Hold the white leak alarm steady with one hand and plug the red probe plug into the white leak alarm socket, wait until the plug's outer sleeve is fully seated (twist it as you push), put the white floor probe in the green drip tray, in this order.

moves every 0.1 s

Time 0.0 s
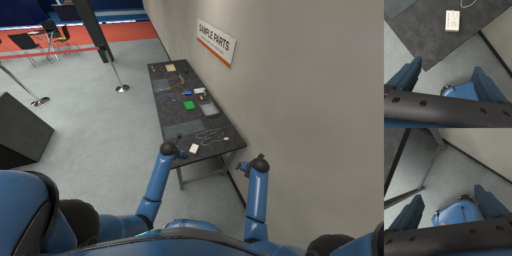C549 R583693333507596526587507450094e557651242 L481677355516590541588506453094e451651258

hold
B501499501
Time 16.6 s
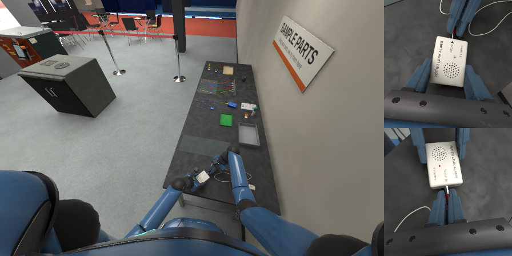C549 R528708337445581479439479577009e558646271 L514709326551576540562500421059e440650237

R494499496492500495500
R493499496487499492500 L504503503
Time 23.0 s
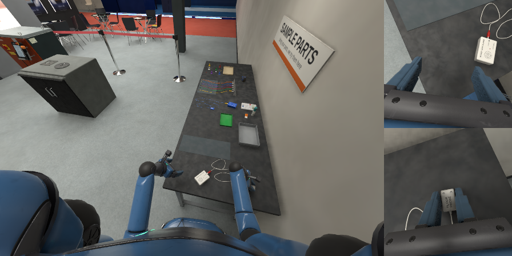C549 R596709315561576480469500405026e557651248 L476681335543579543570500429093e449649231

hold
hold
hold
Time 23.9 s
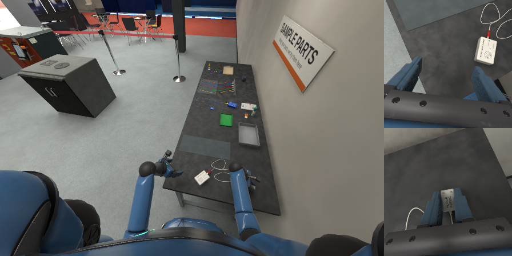C549 R596709315561576480469500405025e557651248 L476681334543579543570500429093e449649231

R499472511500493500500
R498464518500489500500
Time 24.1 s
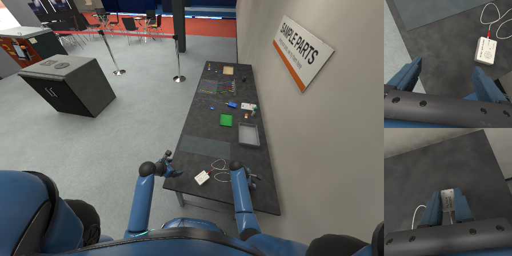C549 R596703317562576483474500404025e557651248 L476681334543579543570500429093e449649231

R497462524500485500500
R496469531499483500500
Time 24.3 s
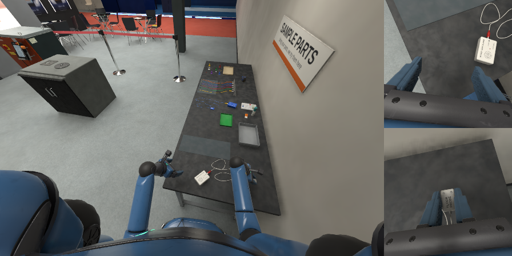C549 R595697321563577488481500402026e557651249 L476681335543579543570500429093e449649231

R496481535500482500500
R496490537500481500500
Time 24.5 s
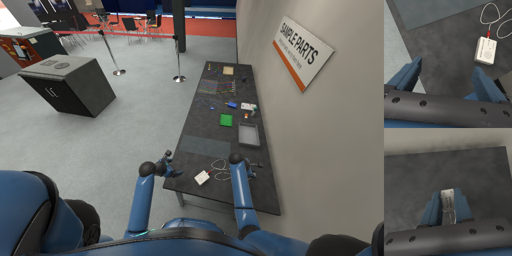C549 R594690330564577498498500400025e557651252 L476681335543579543570500429093e449649231

R495495538500481500500
R495498538500481500500
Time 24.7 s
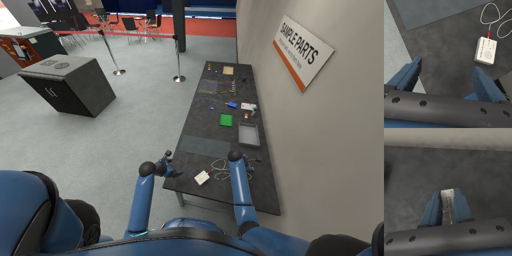C549 R593689337564577505509499400025e556650254 L476681334543579543570500429093e449649231

R494498538501481500500
R494499538501481500500
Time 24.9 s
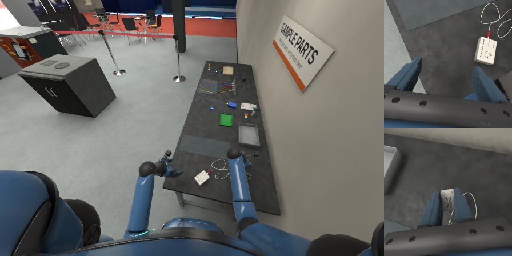C549 R592689345563576514523499403025e556650258 L476681334543579543570500429093e449649231

R494498538501481500500
R494499538500481500500
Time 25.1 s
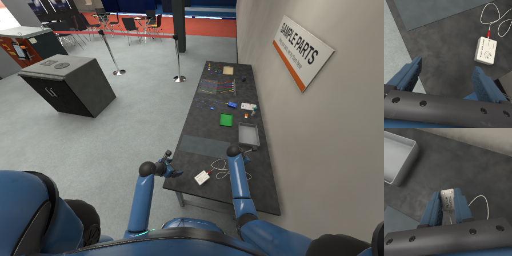C549 R590689356559576526540499408025e556649261 L476681335543579543570500429093e449649231

R493499538500481501500
R493498538501481501500
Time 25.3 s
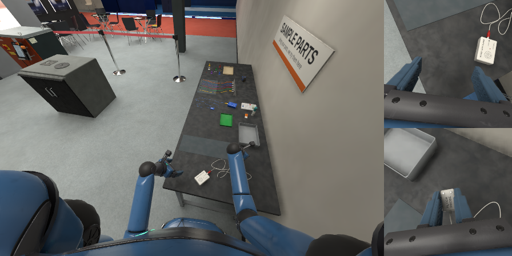C549 R588688364555577533553499415025e556648264 L476681334543579543570500429093e449649231

R493498538501482500500
R493499537500482500500
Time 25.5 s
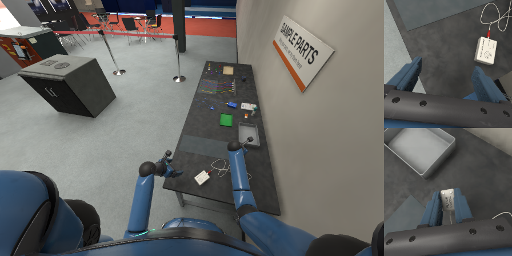C549 R586688372550576541564499423025e557647268 L476681334543579543570500429093e449649231

R493498537500481501500
R493498537500481501500
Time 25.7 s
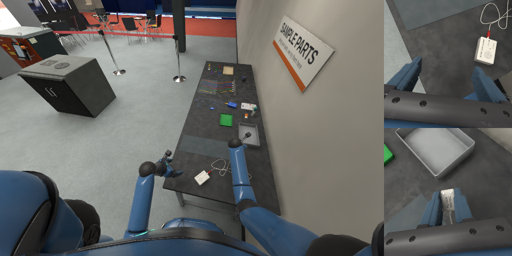C549 R585688381543577547574499433025e557645273 L476681334543579543570500429093e449649231

R493499536500482500500
R493499529501485500500
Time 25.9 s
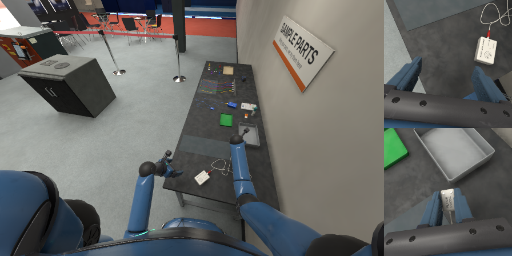C549 R583687389537577553583499444025e558643278 L476681334543579543570500429093e449649231

R495499520501489501500
R498499510500494501500
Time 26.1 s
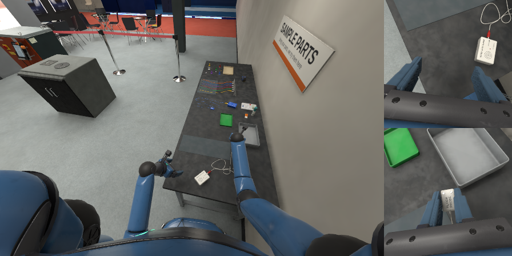C549 R582687393533576556587499450025e559642280 L476681334543579543570500429093e449649230

hold
hold
